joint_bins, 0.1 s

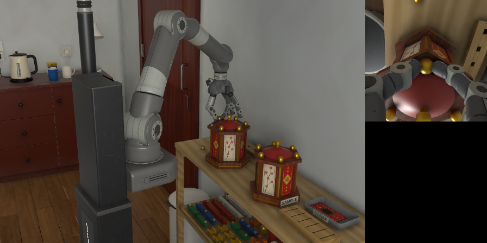R joints -31 26 -8 95 -15 70 5, 571 239 198, 0 0 -100, 100 -4 0, 14, tips 0 -20 175, 30 94 176, 0 18 178, -30 94 176. Torso joints 745. Base. Camera -559 -1283 826, 49 81 -33, 85 -52 0

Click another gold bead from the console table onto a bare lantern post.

128 128 128 128 128 128 128 0 128 127 129 128 128 128 128 129 129 128 128 128 128 128 128 128
